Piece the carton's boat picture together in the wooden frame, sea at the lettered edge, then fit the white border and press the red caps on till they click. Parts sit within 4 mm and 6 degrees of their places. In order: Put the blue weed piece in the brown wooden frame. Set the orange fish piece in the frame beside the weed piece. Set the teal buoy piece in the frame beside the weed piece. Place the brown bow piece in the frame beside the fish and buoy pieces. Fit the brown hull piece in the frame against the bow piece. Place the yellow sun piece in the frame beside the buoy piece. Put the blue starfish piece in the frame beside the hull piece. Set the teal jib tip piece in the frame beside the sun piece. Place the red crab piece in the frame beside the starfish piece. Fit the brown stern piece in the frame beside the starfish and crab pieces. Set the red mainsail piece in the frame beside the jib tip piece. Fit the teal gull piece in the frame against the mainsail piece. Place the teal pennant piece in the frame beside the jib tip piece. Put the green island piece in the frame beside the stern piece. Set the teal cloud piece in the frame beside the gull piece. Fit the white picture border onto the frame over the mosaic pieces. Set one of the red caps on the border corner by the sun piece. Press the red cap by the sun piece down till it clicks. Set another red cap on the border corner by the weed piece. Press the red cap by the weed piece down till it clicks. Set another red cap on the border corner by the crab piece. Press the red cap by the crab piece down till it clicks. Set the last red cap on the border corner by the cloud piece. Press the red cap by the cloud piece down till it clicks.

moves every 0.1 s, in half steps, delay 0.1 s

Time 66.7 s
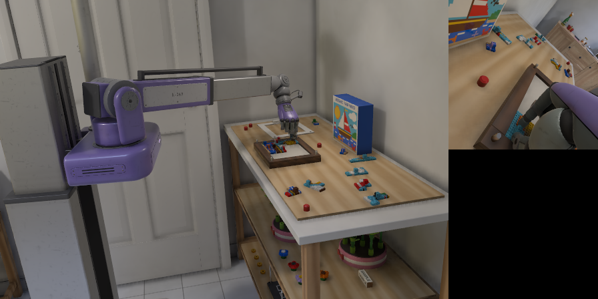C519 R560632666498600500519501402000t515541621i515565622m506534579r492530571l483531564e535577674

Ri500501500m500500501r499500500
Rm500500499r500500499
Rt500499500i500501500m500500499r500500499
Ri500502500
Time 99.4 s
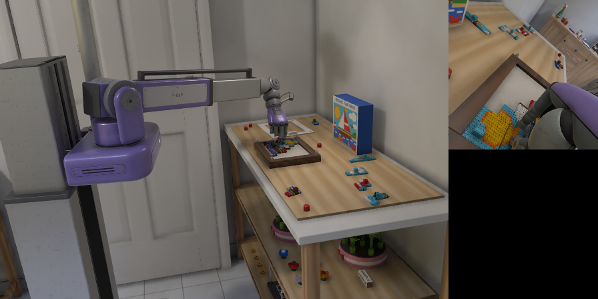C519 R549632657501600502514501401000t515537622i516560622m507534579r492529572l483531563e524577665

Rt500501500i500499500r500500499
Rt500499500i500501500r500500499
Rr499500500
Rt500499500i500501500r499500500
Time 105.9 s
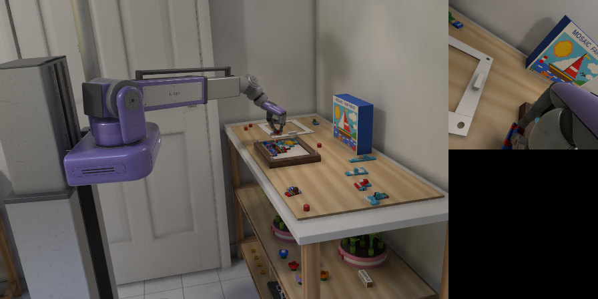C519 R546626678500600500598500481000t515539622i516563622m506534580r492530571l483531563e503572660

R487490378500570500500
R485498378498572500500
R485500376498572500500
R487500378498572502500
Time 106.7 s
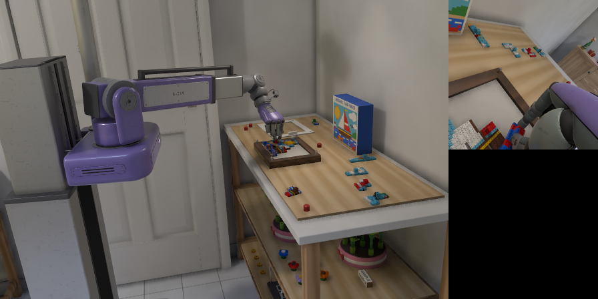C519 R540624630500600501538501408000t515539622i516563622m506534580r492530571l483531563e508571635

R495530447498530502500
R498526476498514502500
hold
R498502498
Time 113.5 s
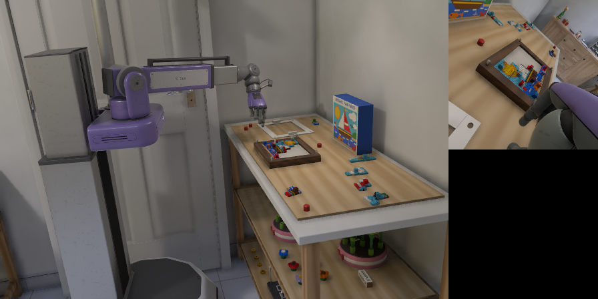C519 R531623695498600502518503402011t515526622i515569623m507536587r491531579l482532570e504569705

hold
hold
R501498484
R503498466500498500500
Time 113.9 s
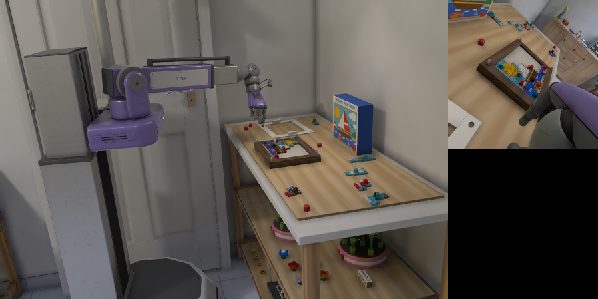C519 R531623694498600502518502402011t515526622i515569623m507536587r491531579l482532570e504569704

R506498436500496500500
R509498408500496500500
R511498385500494498500
R512498373498494498500
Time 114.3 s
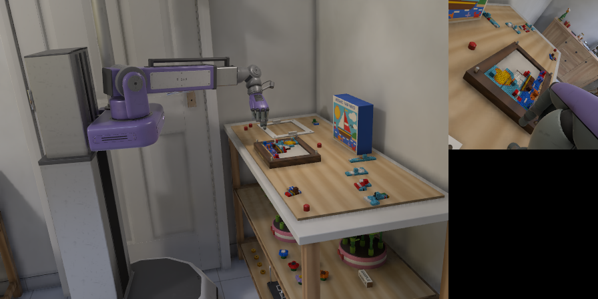C519 R533623678498600502521503402011t515526622i515569623m507536587r491531579l482532570e504569690

R512498369498494498500
R512498367498494500500
R512498367498492500500
R515498365498492498500
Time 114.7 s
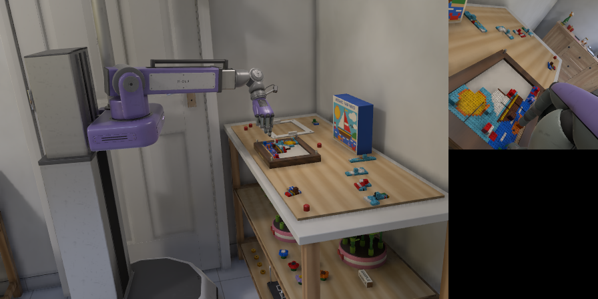C519 R535623656498600502525502403011t515526622i515569623m507536587r491531579l482532570e503569674

R515498365498494498500
R515500365498494498500
R512500367498492498500
R512500367498492498500
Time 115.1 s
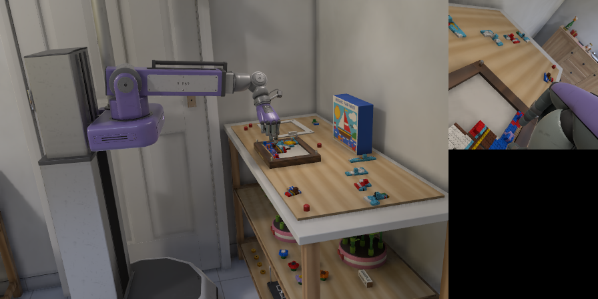C519 R538623630498600502529502404011t515526622i515569623m507536587r491531579l482532570e503569652

R512498367498494498500
R515498365498494498500
R514498367498494498500
R515500365496494500500
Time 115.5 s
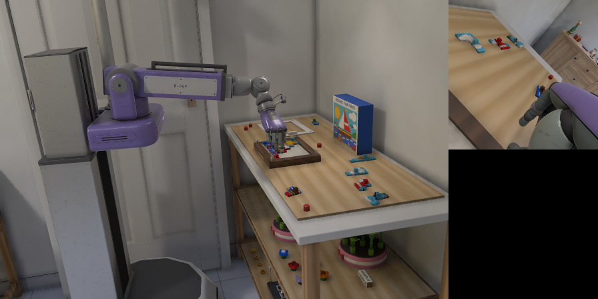C519 R541623601499600502535502406011t515526622i515569623m507536587r491531579l482532570e503569625

R514500369496494500500
R515500365498492498500
R515500365498492498500
R514504367498494498500
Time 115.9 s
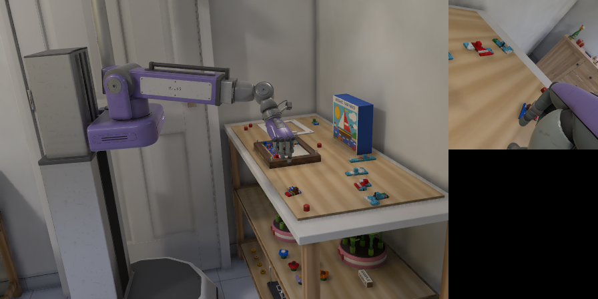C519 R543623578499600501539501408011t515526622i515569623m507536587r491531579l482532570e505569610

R513516381498494498500
R509528400
R506534432
R503530466498498500500
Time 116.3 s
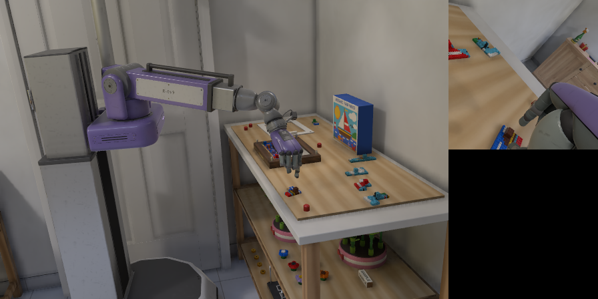C519 R545627556500600501542501409011t515526622i515569623m507536587r491531579l482532570e507572590

R501520490
R500508498
hold
hold
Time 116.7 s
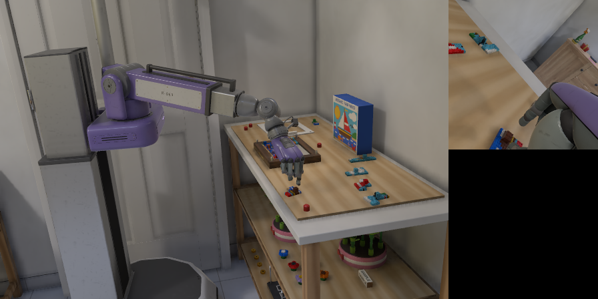C519 R545630553500600500543500410011t515526622i515569623m507536587r491531579l482532570e507575587

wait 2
R502516504t500501500i500496500
R503530506t500504500i501493499
R502534504t500505500
R500524500t500505500
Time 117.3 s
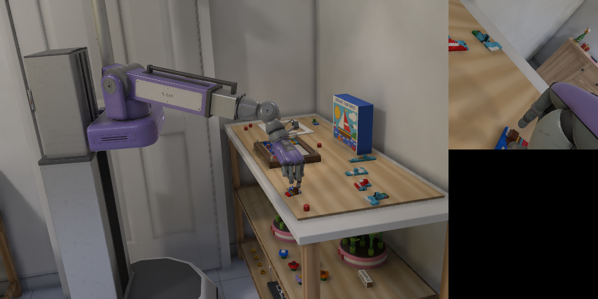C519 R546634554500600500543500410006t515528622i516564622m507536587r491531579l482532570e508578587

R498512500t500504500i500501500
R500504500t500504500
Rt500504500
R500500500t500504500i500502500
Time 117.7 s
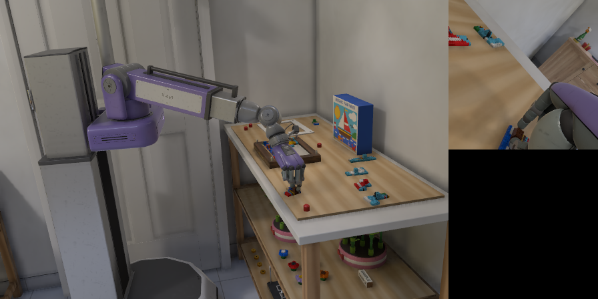C519 R546636554500600500543500410001t515534622i516563622m507536587r491531579l482532570e508581587

R498500500t500504500i500503501
Rt500504500i499506501
Rt500504500i499506501
Rt500504500
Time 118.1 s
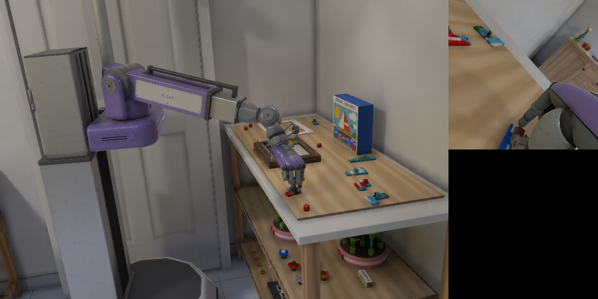C519 R546637554500600500543500410000t515538622i515569623m506536587r491531579l482532570e508581587

Rt500504500
Rt499505500
Rt500503498i501493499m500500499r500500499
Rt500505497i501491499m500498496r500499496l501500498
Rl501499496
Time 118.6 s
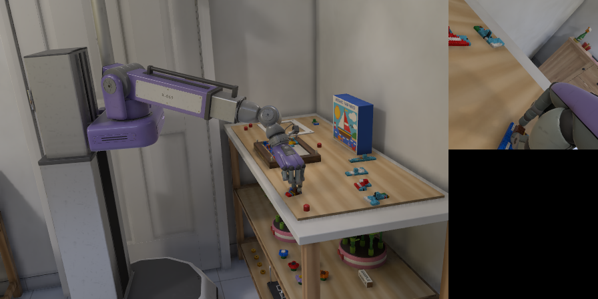C519 R546637554500600500543500410000t516541622i516566623m506537586r491531578l482532569e508581587

Rm500498496r500499496
Rm500498496r500499496l501499497
Rm500498496r500499496
Rm500498496r500499496
Rm500499496r500500497
hold
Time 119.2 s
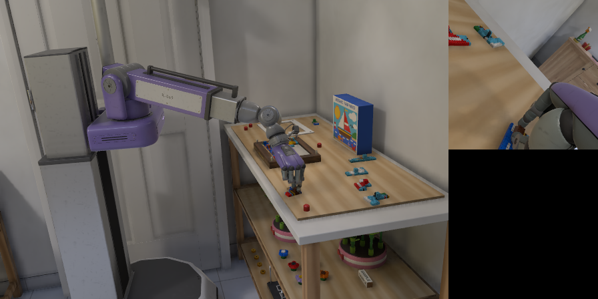C519 R546637554500600500543500410000t516541621i516565623m506535582r492529572l483531564e508581587

hold
R498484500
R500466504500498500500
R498446518500482500500
R499436534500462500500
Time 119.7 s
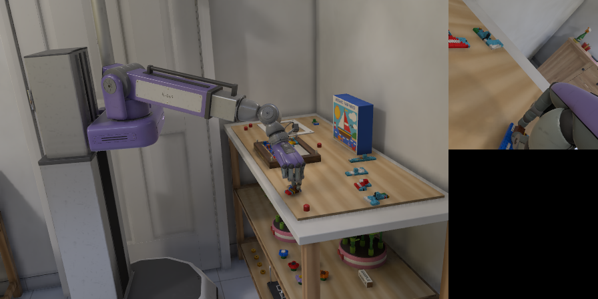C519 R546634554500600500543500410000t516541621i516565623m506535580r492530572l483531564e508578587

R495446552500442500500
R496464560500432498500
R496482564500428498500
R498490566500428498500
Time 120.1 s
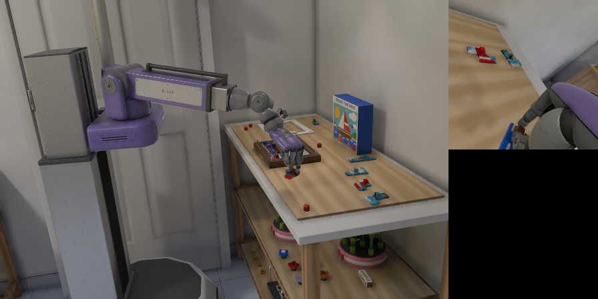C519 R546624563500600500570500429000t516541621i516565623m506535580r492530572l483531564e501570590

R498496566502428500500
R496498566502426500500
R496500566502426500500
R496500566502426498500
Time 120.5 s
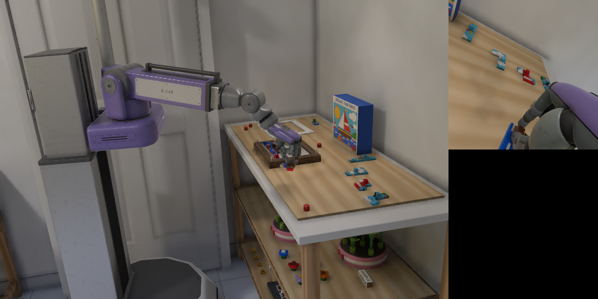C519 R545623578500600499597500477000t516541621i516565623m506535580r492530572l483531564e495569591

R498500566502426500500
R498500566502426500500
R498500564502428500500
R496500564502428500500
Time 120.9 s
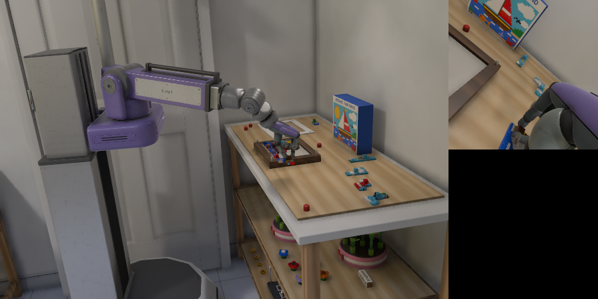C519 R545623591500600499597500526000t516541621i516565623m506534580r492530572l483531564e497569591

R496500566502426500500
R498500568502426500500
R498500568502426502500
R498500566502426502500
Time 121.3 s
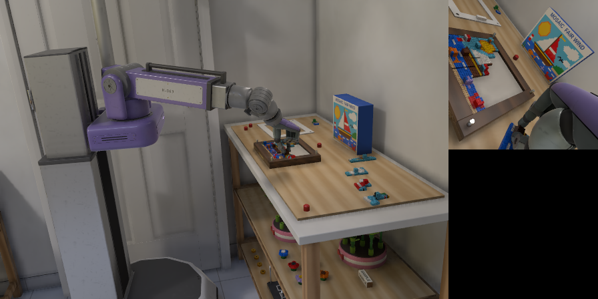C519 R545622604501600499573500569000t516541621i516565623m506534580r492530572l483531564e505569592

R496502566502426502500
R496502564502426502500
R496504566502426502500
R498506566502428502500
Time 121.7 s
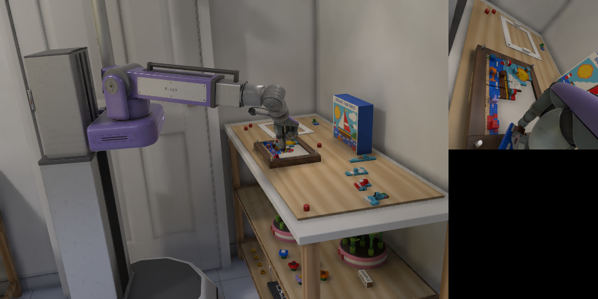C519 R544623617500600499531501595000t516541621i516565623m506534580r492530572l483531564e517569598

R498512560502432502500
R497518554502438502500
R498524538502456502500
R498526522502476500500
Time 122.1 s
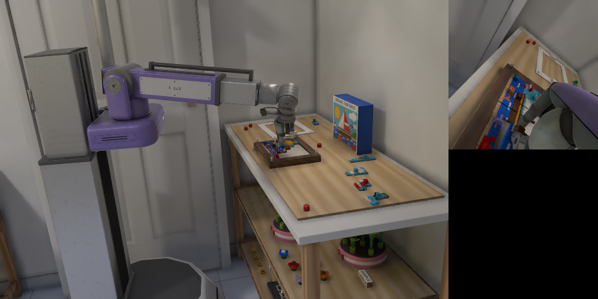C519 R544626628500600500487500599000t516541621i516565623m506534580r492530572l483531564e528573607

R499518508
R498506502500498500500
R498500500
hold
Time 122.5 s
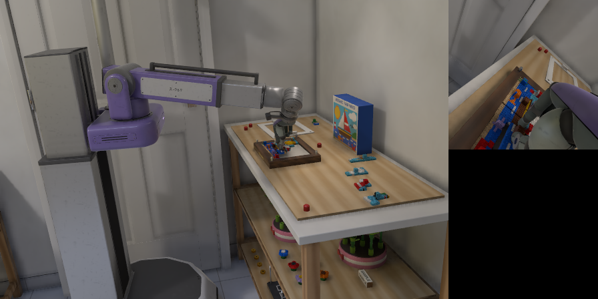C519 R544629630500600500480500598000t516541621i516565623m506534580r492530572l483531564e529575608

hold
R498502498502502500500
R496504496504504500500
R496508498
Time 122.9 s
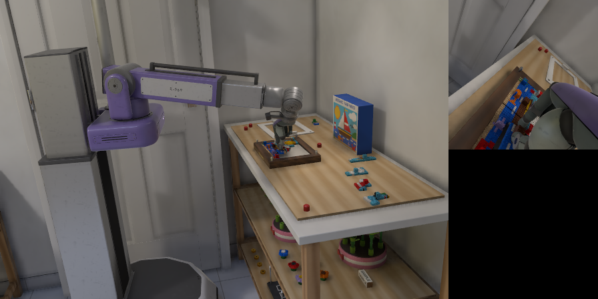C519 R544629630500600500481500598000t516541621i516565623m506534580r492530572l483531564e529575608

R498510498
R498512500
R498510500
R494504503
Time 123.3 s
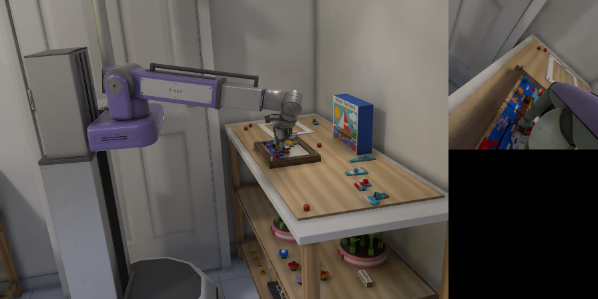C519 R544631630500600502482498598000t516541621i516565623m506534580r492530572l483531564e528578607

R489500507
hold
hold
R498498500
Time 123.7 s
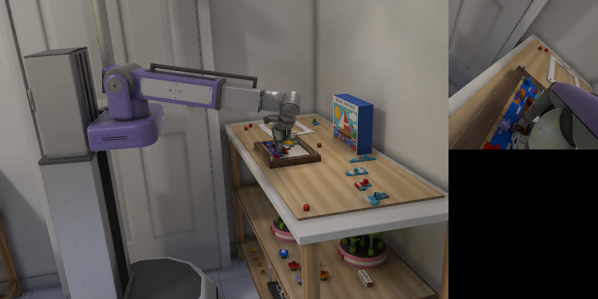C519 R542632631500600502482498598000t516541621i516565623m506534580r492530572l483531564e527578608

hold
hold
hold
Rt500502500i500498500r500500499l501500500
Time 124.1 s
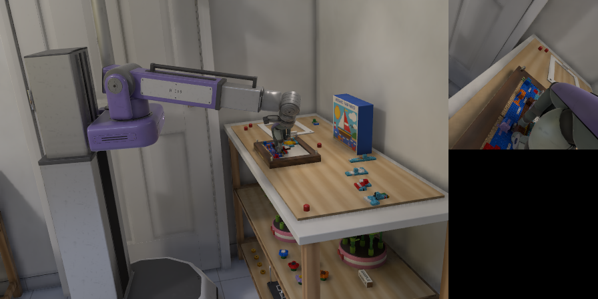C519 R542632631500600502482498598000t516541621i516565623m506534580r492530572l483531564e527578608

Rt499500500i500499500r500501500l501500500
Rt500499500i500501500r499500500l500500501
Rr500500499l500500501
Rt500499499i500502500r500500499
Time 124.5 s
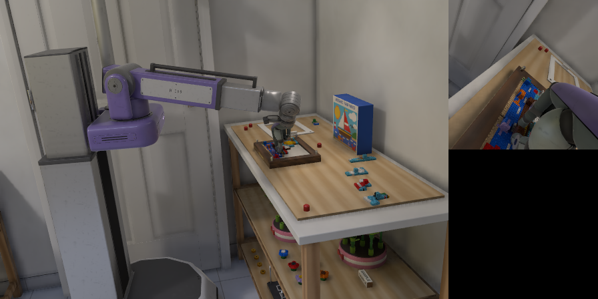C519 R542632631500600502482498598000t515539622i515566623m506534580r491530572l483531564e527578608

Rt500499500i500502500
Rt500495500i500505500m500500501r500499500
Rt500490500i500506500m500501503r500500503l500501502
Rt500489500i500504500r500501503l500501504
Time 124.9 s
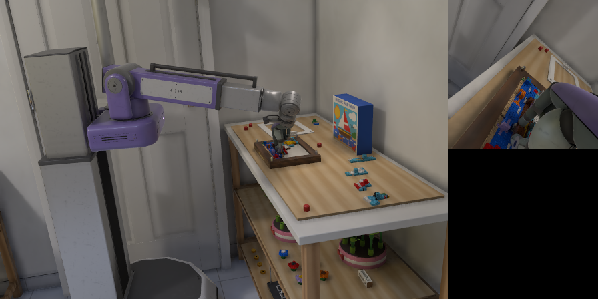C519 R542632631500600502482498598003t515535621i516570623m506535581r492530573l482531565e527578608

Rm500501503r500501503l500502504
Ri500499500m500501503r500501503l500501502
Rm500501503l500501502
Ri500498500l500500503
Ri499498500m500500502
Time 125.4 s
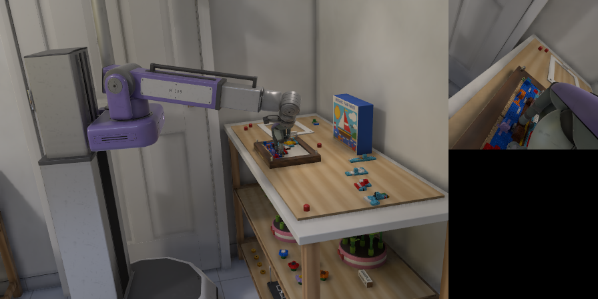C519 R542632631500600502482498598011t515527621i516571623m506536585r492531578l482532569e527578608

hold
Rt500499500m500500501
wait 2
R500484500
R502470496500504500500
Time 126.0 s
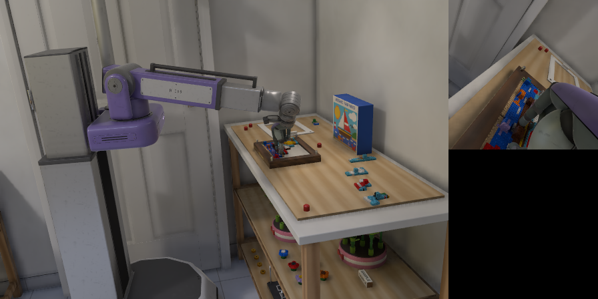C519 R542632631500600502482498598011t515526621i515569623m506536586r492531578l482532570e527578608

R516458477500516500500
R535456453500532500500
R559466427500548500500
R573480410500560500500
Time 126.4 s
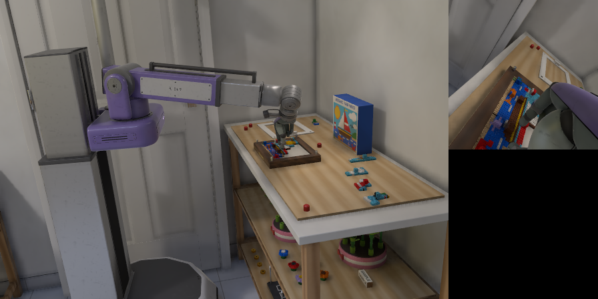C519 R546625627500600502492498600011t515526621i515569623m506536586r492531578l482532570e527572604

R579494403500566500500
R580498401498566498500
R582498399498568498500
R582498399498568498500
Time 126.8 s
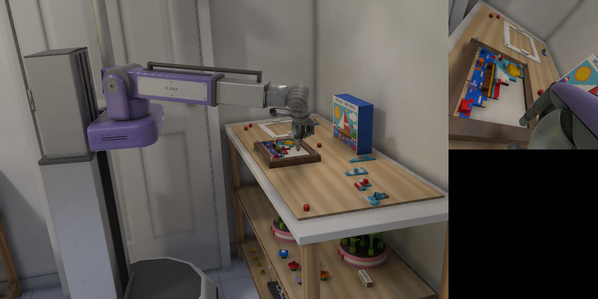C519 R562623607500600502539499592011t515526621i515569623m506536586r492531578l482532570e532570585

R582498399498568500500
R582500399498568500500
R582500401498568498500
R582500401498568498500
